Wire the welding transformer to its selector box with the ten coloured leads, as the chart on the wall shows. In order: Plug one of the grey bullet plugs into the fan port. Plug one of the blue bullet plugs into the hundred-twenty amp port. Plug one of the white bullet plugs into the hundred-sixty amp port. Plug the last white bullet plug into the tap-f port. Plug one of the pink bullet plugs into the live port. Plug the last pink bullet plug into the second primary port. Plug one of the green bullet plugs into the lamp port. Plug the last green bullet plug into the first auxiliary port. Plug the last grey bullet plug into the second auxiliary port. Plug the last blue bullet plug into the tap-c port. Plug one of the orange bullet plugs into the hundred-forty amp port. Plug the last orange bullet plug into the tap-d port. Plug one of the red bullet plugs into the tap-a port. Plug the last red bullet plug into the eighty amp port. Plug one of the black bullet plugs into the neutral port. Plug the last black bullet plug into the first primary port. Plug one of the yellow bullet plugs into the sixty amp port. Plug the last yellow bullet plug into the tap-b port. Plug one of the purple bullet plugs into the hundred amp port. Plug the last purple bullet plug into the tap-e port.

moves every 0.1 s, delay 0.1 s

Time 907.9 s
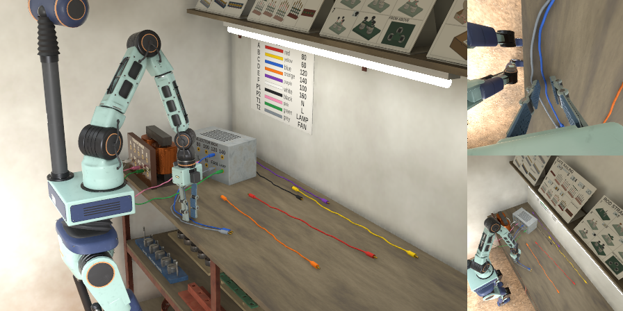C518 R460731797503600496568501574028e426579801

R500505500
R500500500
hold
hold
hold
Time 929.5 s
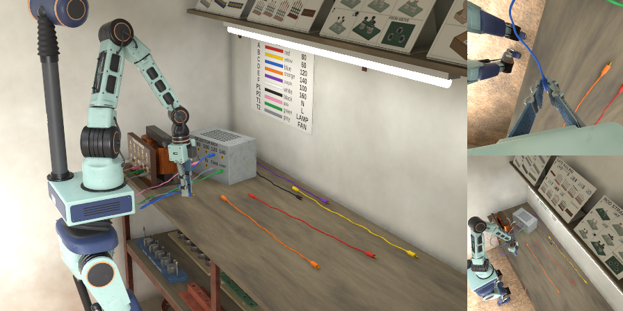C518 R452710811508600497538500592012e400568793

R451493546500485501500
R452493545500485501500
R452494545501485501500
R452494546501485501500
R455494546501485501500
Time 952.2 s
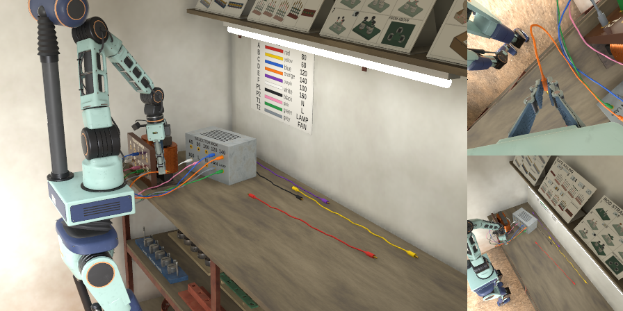C518 R426699838509600500494501600012e382567789

R455493543501487501500e480507507
R457494547500487501500
R461496550500487501500
R465497554501486501500
R471500555501486500500
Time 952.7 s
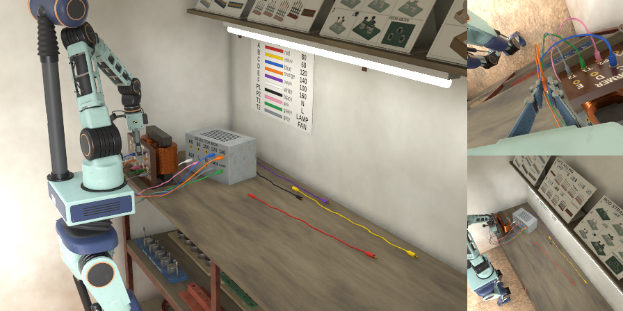C518 R402696864508600501470501595012e371573797

R476504555501487500500
R483513549501489501500
R492519537501492501500e496524528
R499518522
R502513509
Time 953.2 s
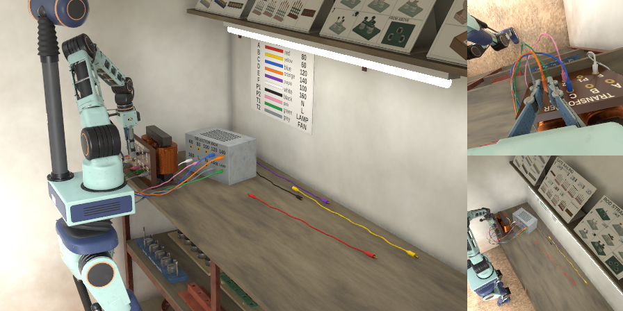C518 R394702885508600502454501589012e368584811

R503507502
R502503500501500500500
hold
R501500500
hold
hold
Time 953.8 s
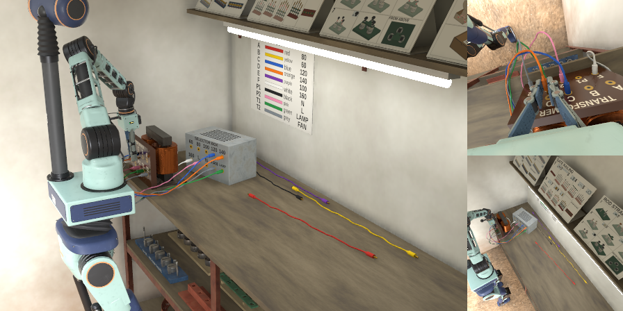C518 R395705886507600504454500589012e368587814

R500500500
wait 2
R502499500500499500500
R503498500500498500500
R504498501
R505499502
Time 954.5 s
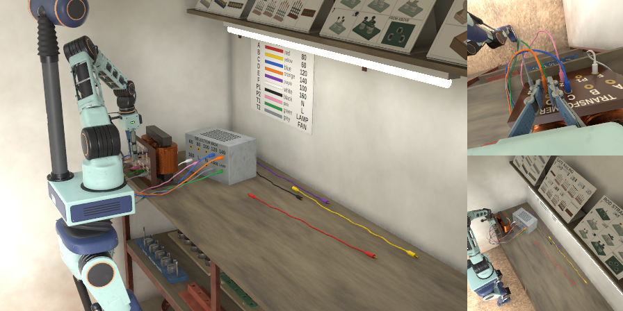C518 R396704886507600504452500588012e368586813

R506500503
R506500503
hold
R502500501
hold
hold
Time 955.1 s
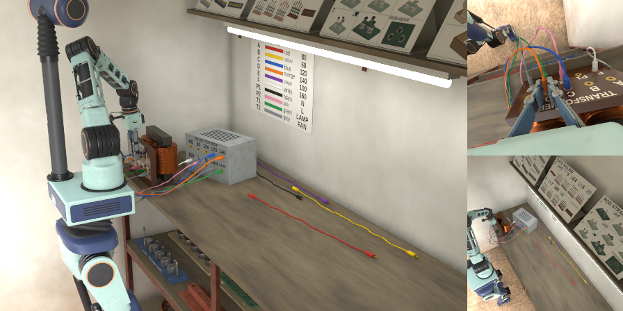C518 R398704887507600504452500588012e370587815

R506500503
R510500505
R513500507
R514500508
R514500507
R512500506
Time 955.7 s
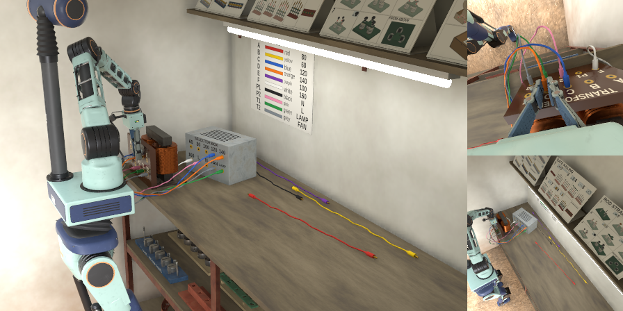C518 R399704888506600502452501588012e372588817

R506500504
R501500501
R501500500
hold
hold
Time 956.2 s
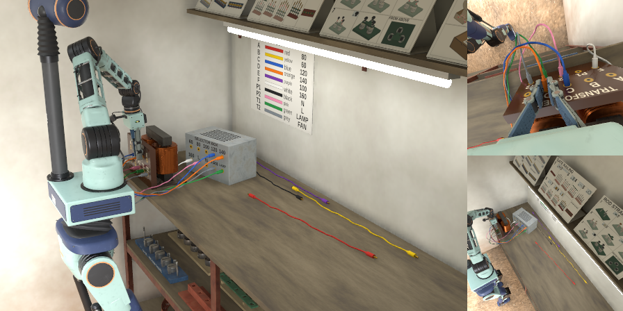C518 R400704889507600504452500588012e371587816

R501500501500500500512
hold
hold
R500500499
hold
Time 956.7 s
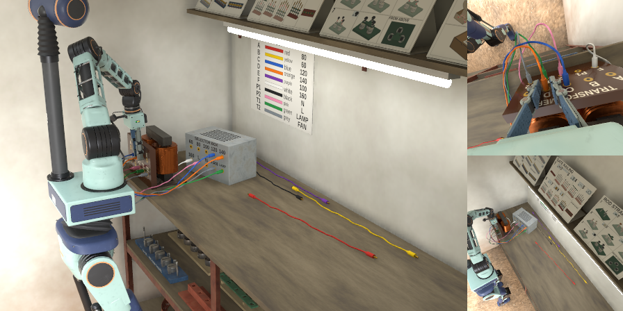C518 R400704889507600504452500588024e371587816

hold
hold
R497495499
R495488496500499500500
R494481486500497500500
R496478474500493500500
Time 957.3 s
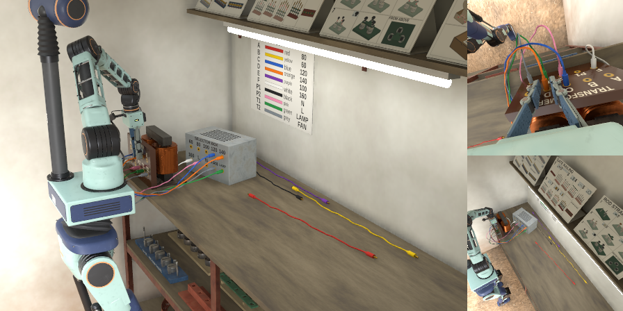C518 R399701887507600504451500587024e371584812

R505485458500488500500
R516495446500483500500
R526502443499479500500e522473466
R533504448499477500500e525479472
R543506458499476500500e529486482
